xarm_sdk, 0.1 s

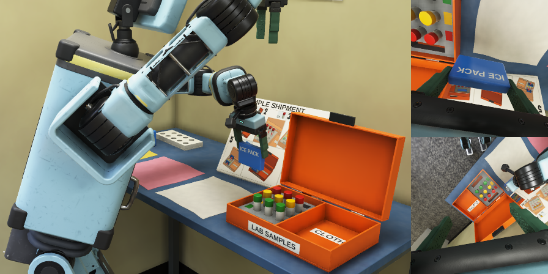R 430 -45 533, 0 0 -100, 0 100 0, 110. L 458 154 170, 22 14 -96, -50 86 1, 100. Base. Camera 93 -1263 636, 15 95 -28, 99 -15 2
right.set_servo_cartesian([429.8, -45.0, 533.4, 180.0, 0.0, 179.9])
right.set_gripper_position(850)
left.set_servo_cartesian([457.9, 153.7, 170.3, 179.3, 15.4, -149.9])
left.set_gripper_position(772)
base.move(0.0, 0.0, 0.0)

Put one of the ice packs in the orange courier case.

right.set_servo_cartesian([429.5, -45.0, 533.7, 179.9, 0.0, 179.9])
left.set_servo_cartesian([488.3, 113.4, 171.8, 179.7, 15.4, -149.0])
left.set_gripper_position(680)
base.move(0.0, 0.1, 0.0)
